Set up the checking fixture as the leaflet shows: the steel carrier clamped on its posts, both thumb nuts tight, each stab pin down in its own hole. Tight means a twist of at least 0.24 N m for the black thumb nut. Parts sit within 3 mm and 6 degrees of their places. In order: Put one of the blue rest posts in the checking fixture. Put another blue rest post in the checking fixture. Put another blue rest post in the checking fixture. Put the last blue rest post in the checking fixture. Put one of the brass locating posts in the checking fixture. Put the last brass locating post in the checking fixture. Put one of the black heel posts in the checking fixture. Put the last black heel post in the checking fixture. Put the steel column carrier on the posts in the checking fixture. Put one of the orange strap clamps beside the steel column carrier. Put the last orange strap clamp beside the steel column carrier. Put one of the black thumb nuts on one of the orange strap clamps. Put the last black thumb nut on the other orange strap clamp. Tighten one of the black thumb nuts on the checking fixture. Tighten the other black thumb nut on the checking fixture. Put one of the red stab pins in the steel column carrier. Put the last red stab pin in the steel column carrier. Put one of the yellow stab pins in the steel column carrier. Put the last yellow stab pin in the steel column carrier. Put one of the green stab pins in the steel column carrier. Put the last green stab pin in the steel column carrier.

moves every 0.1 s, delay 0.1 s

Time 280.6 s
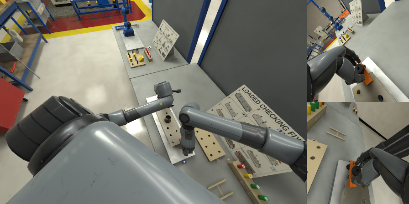C556 R543656285499600500492500400040t516518624i526575624m506575624r487540567e599574254 L513658369501600500519500402040t517482623i526425624m506426624r487459566e440614297

hold
R500500500500502500500t501503500m500499501 L500500500500502500500t500498500i500501500
R500500500500504500500t501509500i499494501m500494501 L500500500500504500500t500493500i499506500m500506500
R500500500500509500500t500511499i499489500m500489500 L500500499500508500500t500489500i499511500m500511500
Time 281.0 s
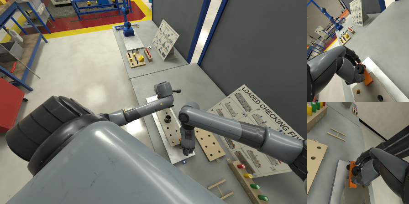C556 R543656285500600500491500400039t517520624i526574624m506575625r487540567e599574254 L513658369500600500517500401039t517481623i526426624m506426624r487459566e440614297

R500500499500515500500t500508499i500497500m500496499r500500499 L500499499500514500500t500493499i500503500m500503500
R500500499500524500500t502518495i500494498m500493497r500500497e511500487 L500499500500523500500t501484496i500504499m500504498r500500498
R500500500500533500500t504529490i499489496m500489495 L500500501500532500500t502474491i499510497m500508496r500500497e469485510
R500500499500542500500t504531488i499487496m500487495r500500497 L500500501500541500500t502472490i499512496m500510496
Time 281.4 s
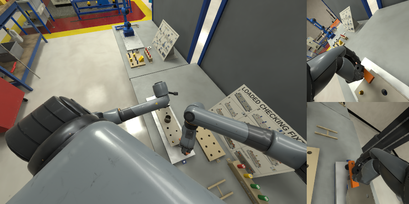C556 R543656285500600500464500407025t516527623i525568624m506569624r487540565e601574251 L513658368500600500491500400026t517474623i526431624m506433623r487459565e434612298

R499499499500549500500t504531489i499485496m500485495r500500497 L500499501500547500500t503470489i499516495m500513495r500500497
R499499499500552500500r500500497 L500499502500550500500m500513496r500500497e466461529
R499499500500552500500t504530488r500500497 L500499502500550500500
R499500500500549500500t504530488i499486496r500500497e516496458 L500499501499548499500i499515496m500512496r500500497
